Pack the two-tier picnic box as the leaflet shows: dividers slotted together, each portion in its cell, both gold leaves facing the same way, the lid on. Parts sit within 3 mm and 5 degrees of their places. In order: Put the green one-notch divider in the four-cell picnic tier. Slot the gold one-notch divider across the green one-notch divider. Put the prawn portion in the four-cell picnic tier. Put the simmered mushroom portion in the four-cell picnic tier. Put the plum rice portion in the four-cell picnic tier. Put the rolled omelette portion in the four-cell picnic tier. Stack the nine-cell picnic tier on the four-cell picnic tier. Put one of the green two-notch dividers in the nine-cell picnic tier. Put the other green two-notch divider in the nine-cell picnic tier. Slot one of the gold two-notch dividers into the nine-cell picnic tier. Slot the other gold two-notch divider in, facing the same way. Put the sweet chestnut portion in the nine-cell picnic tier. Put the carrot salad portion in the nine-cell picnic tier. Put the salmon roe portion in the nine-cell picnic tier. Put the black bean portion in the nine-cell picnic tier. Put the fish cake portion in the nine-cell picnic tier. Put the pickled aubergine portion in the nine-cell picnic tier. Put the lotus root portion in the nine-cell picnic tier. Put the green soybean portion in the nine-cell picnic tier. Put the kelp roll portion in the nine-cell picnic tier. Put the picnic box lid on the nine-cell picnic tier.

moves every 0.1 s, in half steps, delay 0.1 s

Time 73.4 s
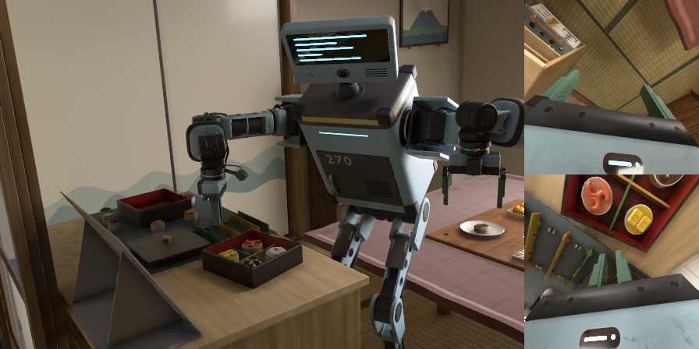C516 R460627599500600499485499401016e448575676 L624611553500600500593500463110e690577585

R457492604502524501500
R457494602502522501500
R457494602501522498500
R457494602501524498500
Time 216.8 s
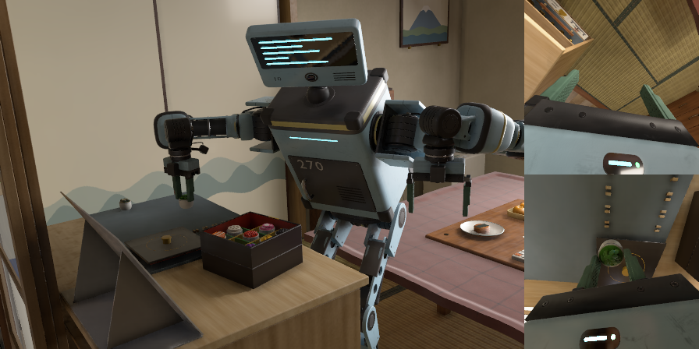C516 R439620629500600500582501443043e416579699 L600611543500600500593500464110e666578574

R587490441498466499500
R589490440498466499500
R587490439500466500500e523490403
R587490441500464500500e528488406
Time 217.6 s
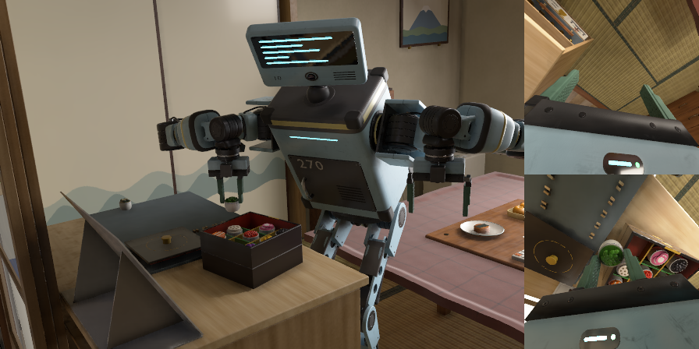C516 R477617603500600501600500491043e428577659 L600611543500600500593500464110e666577574

R543500471498482499500
R526500482500490500500
R512500493
hold
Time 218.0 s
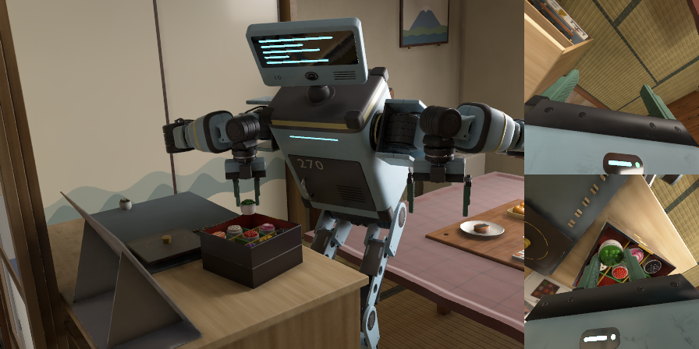C516 R485617598500600500600500503043e432576653 L600611543500600500593500464110e666577575

R500500500
hold
hold
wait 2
R499510502
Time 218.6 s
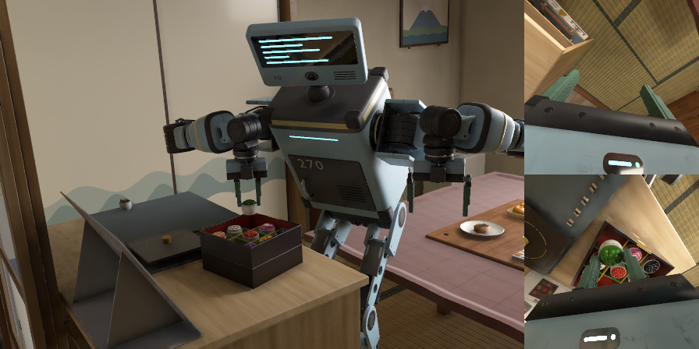C516 R485617598500600500600500503043e432576652 L600611543500600500593500464110e666577575

R499524502
R499542502
R500552500
R502550501
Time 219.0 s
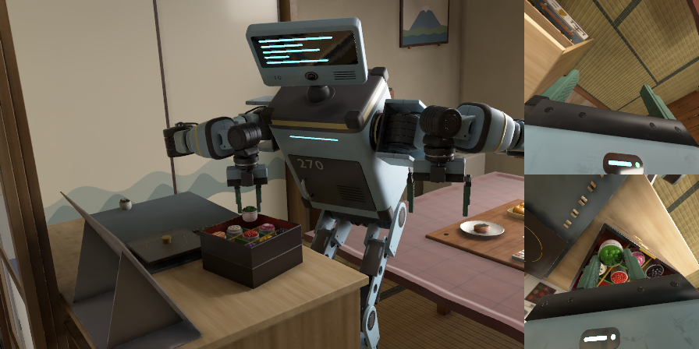C516 R485624598500600500600500503043e432579653 L600611543500600500593500464110e666577575

R502538501
R500526500
R500518500
R500508500
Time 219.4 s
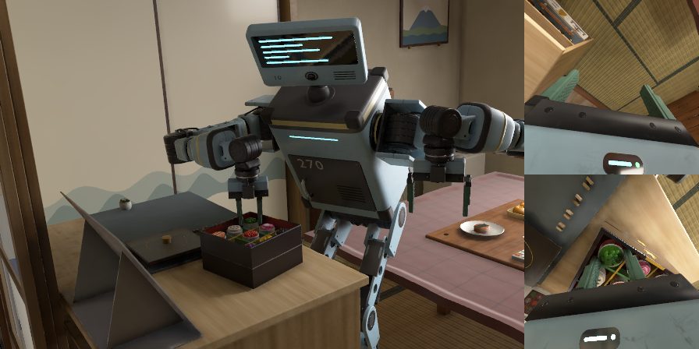C516 R485632598500600500600500503043e432585653 L600611543500600500593500464110e666577575

hold
hold
hold
R500500500500500500514
R500500500500500500506
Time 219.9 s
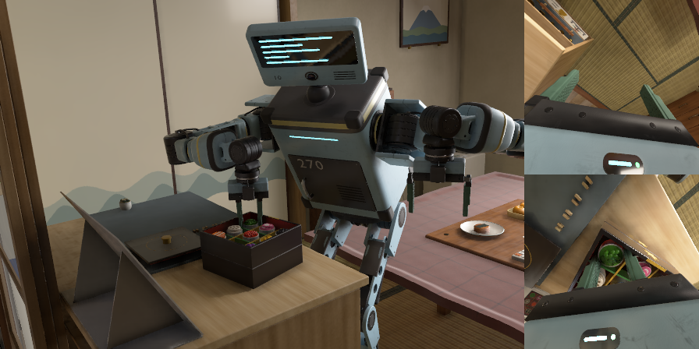C516 R485632598500600500600500503043e431585653 L600611543500600500593500464110e666577575

hold
hold
hold
hold
R500488500
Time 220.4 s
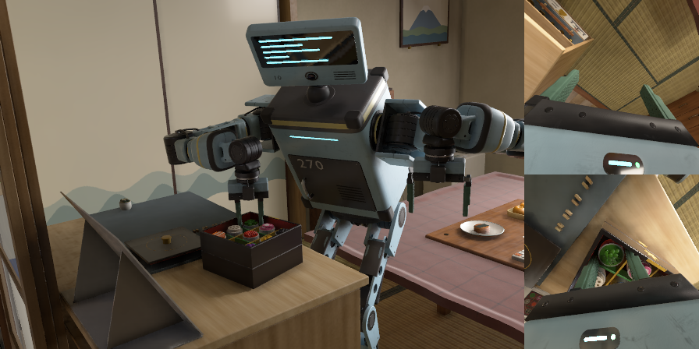C516 R485632598500600500600500503049e431585653 L600611543500600500593500464110e666577575

R500472500
R500446500
R495430505500502500510
R478432519500510500500
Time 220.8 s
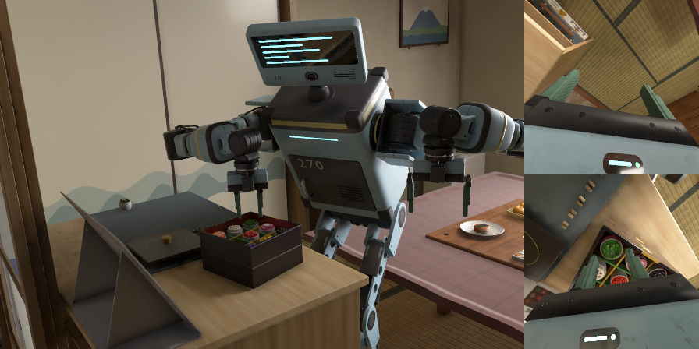C516 R485621598500600500600500502050e431579653 L600611543500600500593500464110e666577575

R458448538500518500500e471456546
R438474558500526500500e456458577
R427498569500532500500e454480593
R422510572502536499500e455502602
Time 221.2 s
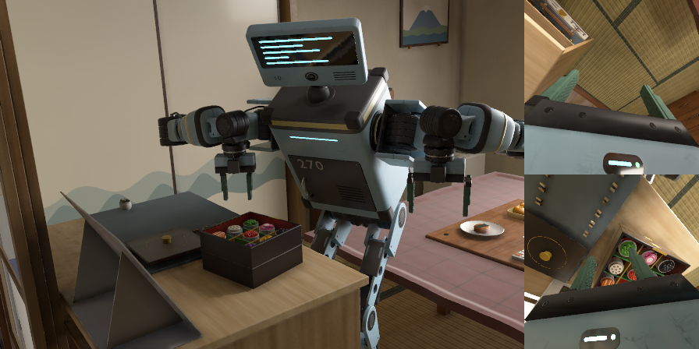C516 R473615609500600499599500484059e423572668 L600611543500600500593500464110e666577575

R422512572502536499500e463510604
R424510572500536500500e470512608
R424510572499534502500e478510608
R424510572502534501500e487506606
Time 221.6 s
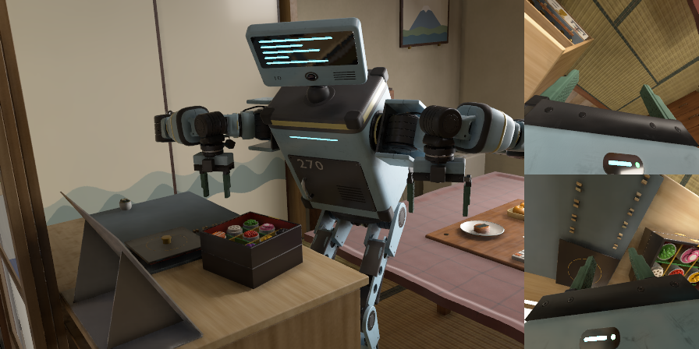C516 R456617625500600499591500458059e416575691 L600611543500600500593500464110e666577575

R425510570502534501500
R425510570502534501500
R422512572502536501500
R423510570500536500500
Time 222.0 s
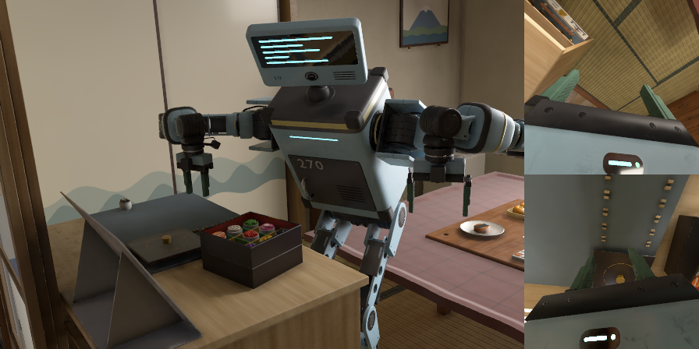C516 R439620641500600500577500436059e417576714 L600611543500600500593500464110e666577575

R424510572500534500500
R425510570501534502500
R425510570501534502500
R425510570500534500500
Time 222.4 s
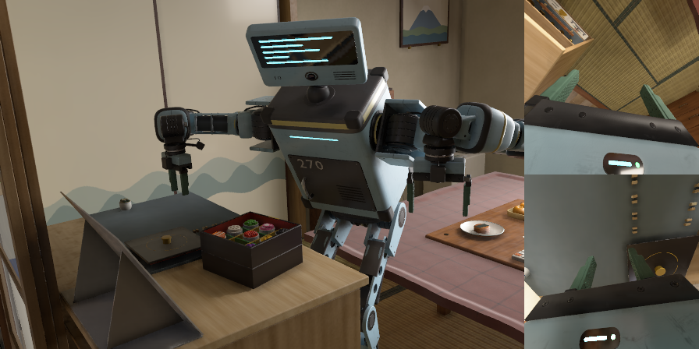C516 R423622656500600500558500418059e422578733 L600611543500600500593500464110e666577575

R422510572500534500500
R422510572502534501500
R422510572502536501500
R425510570500536500500
